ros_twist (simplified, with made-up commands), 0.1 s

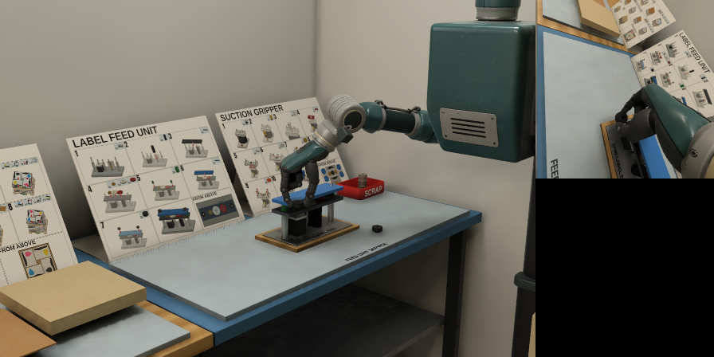R 481 22 134, 1 0 -100, 67 74 1, 10, tips 15 30 124, 15 63 125, 6 45 63, -10 43 56, -22 42 51. Base. Camera -529 1175 597, 67 -70 -26, -72 -69 0

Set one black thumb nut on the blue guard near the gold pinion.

twist: {linear: {x: 0.122, y: -0.053, z: 0.062}, angular: {x: -0.01, y: 0.00, z: 0.73}}
gripper: {position: 0.000}
thumb: {thumb_x: 0.000, thumb_y: 0.000, thumb_z: 0.000}
index: {index_x: 0.000, index_y: 0.000, index_z: 0.000}
middle: {middle_x: 0.000, middle_y: 0.000, middle_z: 0.000}
ring: {ring_x: 0.000, ring_y: 0.000, ring_z: 0.000}
little: {little_x: 0.000, little_y: 0.000, little_z: 0.000}
cmd_vel: {linear: {x: 0.000, y: 0.000}, angular: {z: 0.00}}
